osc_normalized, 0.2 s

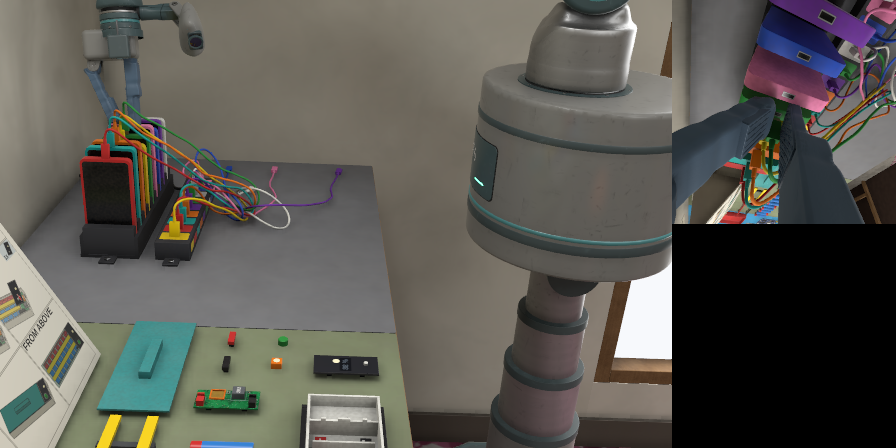R 741 -57 174, -10 28 -95, -99 -10 7, 10. Base. Camera 444 1160 539, -4 -91 -40, -100 2 4

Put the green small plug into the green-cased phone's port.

[0.006, -0.019, 0.000, -0.010, 0.000, 0.000, 1.00, 0.000, 0.000, 0.000]
